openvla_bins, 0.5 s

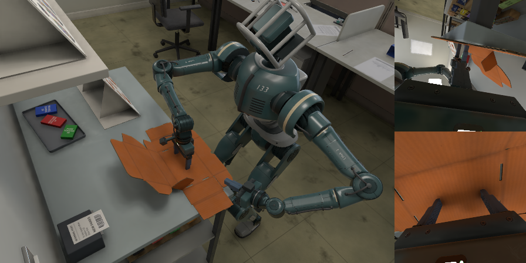R -67 120 1262, -8 72 69, -52 -62 59, 90. L 121 199 1142, -76 -35 55, -65 48 -59, 0. Base. Camera 983, 7 -72 -70

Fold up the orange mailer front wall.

128 128 128 128 128 128 209 166 129 141 138 110 126 1 128 128 128
